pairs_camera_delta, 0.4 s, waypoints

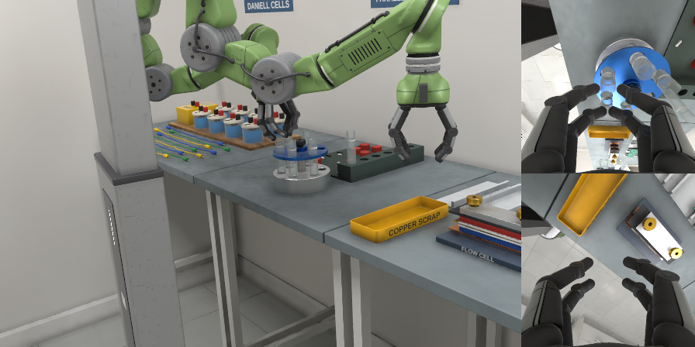R 301 -40 1101, 7 95 29, 97 0 -25, 42, tips 19 -28 146, 18 29 146, -18 29 147, -18 -29 147. L 59 -106 1568, 23 97 6, 82 -23 53, 24, tips 18 20 146, 18 -20 146, -18 -9 143, -18 9 143. Base. Camera 508, -8 -95 -29

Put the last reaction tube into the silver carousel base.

R: position x=+0 y=+0 z=+0 grip=+1 thumb thumb_x=+0 thumb_y=+1 thumb_z=+0 index index_x=+0 index_y=+0 index_z=+0 middle middle_x=+0 middle_y=+0 middle_z=+0 ring ring_x=+0 ring_y=+0 ring_z=+0 | L: position x=+45 y=-37 z=-2 rotation rx=-2.8 ry=-3.9 rz=-2.6 grip=+11 thumb thumb_x=+0 thumb_y=+5 thumb_z=+0 index index_x=+0 index_y=-6 index_z=+0 middle middle_x=+0 middle_y=-16 middle_z=+3 ring ring_x=+0 ring_y=+15 ring_z=+3 | base forward=+0 left=+0 turn_left=+0.0
